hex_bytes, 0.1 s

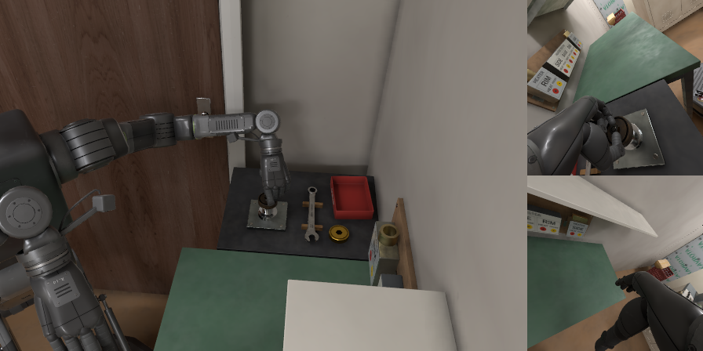R -253 681 380, 0 100 0, 57 0 -82, 96, tips 15 -12 123, 21 106 124, 4 106 125, -13 107 122, -28 104 102. L 17 987 976, -1 100 -1, -18 0 98, 5, tips 18 -32 106, 18 -61 107, 6 -43 66, -9 -40 59, -21 -40 53. Base. Camera 1059, 0 68 74, 100 0 0

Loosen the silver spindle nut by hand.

8008008008008008000008008008008008008008008008008008008008008008008038057FE8037F8562FFF8008008008008008008007F37F4800800800800800800800800800
